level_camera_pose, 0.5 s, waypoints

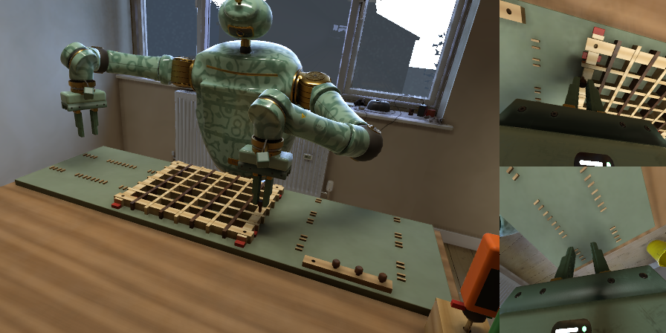R -467 326 946, 0 100 0, -67 0 -74, 30. L 56 363 662, 0 100 -1, -93 0 36, 13. Base. Camera 1231, 3 39 92, 100 -8 0
R383582487500600500433500426030 L514591415500600499407500536013 B500500500

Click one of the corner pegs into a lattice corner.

L481591455500600500407500536000
